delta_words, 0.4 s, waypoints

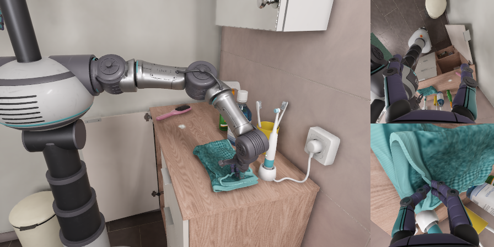R 151 436 567, -5 86 51, -26 -51 82, 0, tips 0 -8 97, 8 2 98, -8 2 97. L -576 27 827, 0 100 0, 25 0 97, 83, tips 0 50 96, 8 -49 97, -8 -49 97. Camera 1290, 0 43 90, 100 1 0

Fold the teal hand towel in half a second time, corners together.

R right 1 near 4t500534467i500470476m500471477 L right 0
